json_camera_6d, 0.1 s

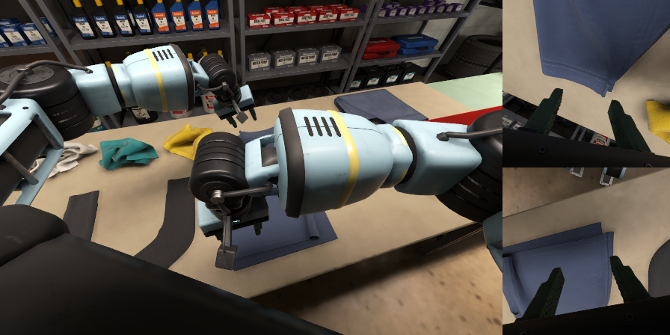R -23 136 405, 8 64 76, -97 23 -10, 61. L -24 -158 652, 27 28 92, -94 30 18, 60. Base. Head 17 49. Camera 1338, 0 -66 -75
{"right": {"position": [-0.023, 0.136, 0.405], "rotation": [0.241, 0.729, -0.641, -0.967, 0.232, -0.101], "gripper": 0.061}, "left": {"position": [-0.024, -0.158, 0.652], "rotation": [0.228, 0.909, -0.348, -0.936, 0.304, 0.181], "gripper": 0.060}, "base": [0.000, 0.000, 0.000], "head": [0.301, 0.850]}

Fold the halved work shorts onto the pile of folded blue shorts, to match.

{"right": {"position": [-0.022, 0.136, 0.405], "rotation": [0.241, 0.729, -0.641, -0.968, 0.232, -0.101], "gripper": 0.061}, "left": {"position": [-0.024, -0.158, 0.653], "rotation": [0.226, 0.910, -0.346, -0.936, 0.302, 0.182], "gripper": 0.060}, "base": [0.002, -0.003, 0.005], "head": [0.300, 0.849]}
